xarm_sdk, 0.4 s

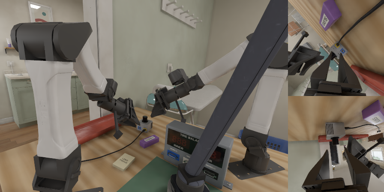R 372 -34 92, 37 77 -52, -91 41 -5, 48. L 341 58 56, 28 -80 -53, 54 59 -60, 24. Camera -231 186 342, 93 -26 -25, -26 -97 4
right.set_servo_cartesian([372.1, -34.4, 91.9, -174.3, 58.8, -109.3])
right.set_gripper_position(544)
left.set_servo_cartesian([340.6, 58.0, 56.2, -131.7, 36.7, 171.4])
left.set_gripper_position(269)

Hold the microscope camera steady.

right.set_servo_cartesian([378.6, -10.5, 67.1, -178.2, 59.9, -112.8])
right.set_gripper_position(545)
left.set_servo_cartesian([337.4, 43.5, 38.0, -131.3, 37.0, 171.2])
